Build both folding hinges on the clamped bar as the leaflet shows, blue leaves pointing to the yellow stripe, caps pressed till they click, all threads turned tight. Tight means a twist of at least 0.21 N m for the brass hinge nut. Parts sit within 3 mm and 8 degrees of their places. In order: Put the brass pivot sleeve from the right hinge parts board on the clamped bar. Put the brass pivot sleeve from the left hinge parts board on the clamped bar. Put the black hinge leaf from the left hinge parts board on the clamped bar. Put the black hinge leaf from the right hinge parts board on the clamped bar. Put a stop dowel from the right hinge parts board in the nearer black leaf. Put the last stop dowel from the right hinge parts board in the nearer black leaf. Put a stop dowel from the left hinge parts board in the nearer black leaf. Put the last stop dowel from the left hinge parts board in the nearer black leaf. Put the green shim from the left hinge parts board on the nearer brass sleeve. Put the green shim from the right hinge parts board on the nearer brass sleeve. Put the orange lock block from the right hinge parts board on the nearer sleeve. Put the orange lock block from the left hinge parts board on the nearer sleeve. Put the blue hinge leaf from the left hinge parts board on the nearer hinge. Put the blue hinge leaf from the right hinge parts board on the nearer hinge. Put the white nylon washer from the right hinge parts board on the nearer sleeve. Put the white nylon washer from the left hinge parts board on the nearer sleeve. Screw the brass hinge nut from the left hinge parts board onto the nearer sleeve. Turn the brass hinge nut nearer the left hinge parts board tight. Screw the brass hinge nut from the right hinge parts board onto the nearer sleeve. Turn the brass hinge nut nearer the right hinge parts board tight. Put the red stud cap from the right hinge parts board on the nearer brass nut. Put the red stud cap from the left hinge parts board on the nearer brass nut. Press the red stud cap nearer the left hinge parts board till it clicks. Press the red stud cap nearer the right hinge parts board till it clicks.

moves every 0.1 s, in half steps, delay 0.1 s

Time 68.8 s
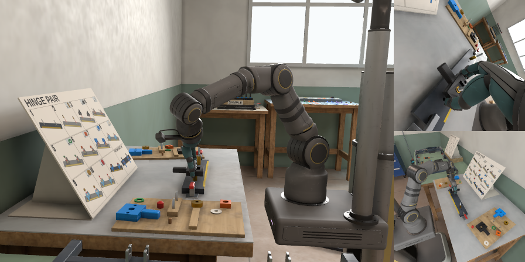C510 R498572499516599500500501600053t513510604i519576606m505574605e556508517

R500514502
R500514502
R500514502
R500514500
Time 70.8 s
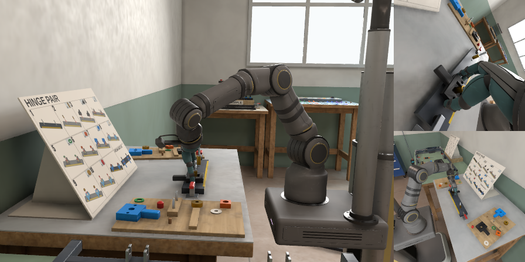C510 R498575499516599500500500600059t513507605i519580607m505577605e556508517

R500428502m500503500
R499426504500498500500
R496436528500486502500t500499500i501501500
R494450555500472502500i501500500
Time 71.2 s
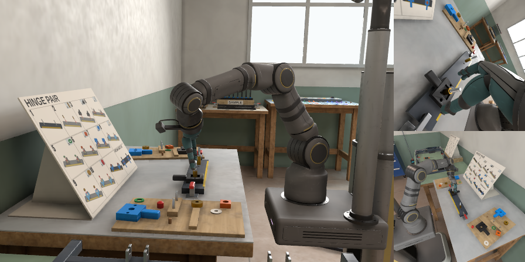C510 R498564499516599499500501600074t513497605i519585606m505582605e558507517

R491466594499456504500i501498500
R487478624499444504500i500497500
R486488645499436506500
R486494653499432506500i500499499
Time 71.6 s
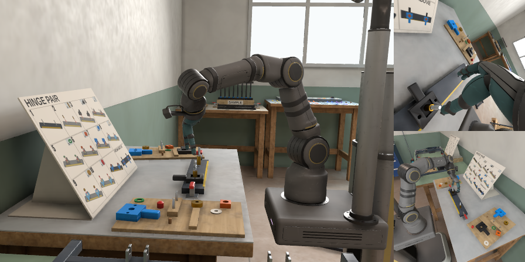C510 R497557512514599502479501598073t513497605i520583606m505582605e567501523

R486498655497432507500
R486502655497432507500
R486504653497432507500
R486506653497430505500
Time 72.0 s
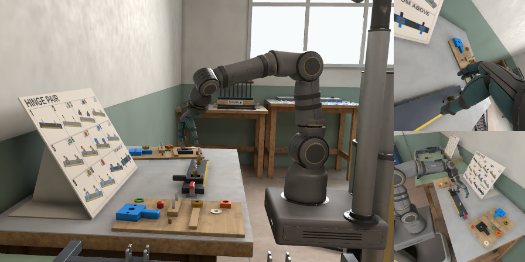C510 R494557537509599505444501583072t513497605i520581605m505582605e583497530

R484508653495430505500
R484510653495432505500
R483512650495434505500
R484514647497436505500
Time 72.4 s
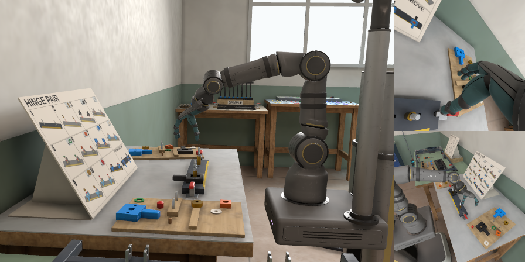C510 R492559562505600504416502554072t513497605i520582605m505582605e589497533

R484518647497436505500
R484522645497436505500
R484528635497438505500
R484536617497442505500
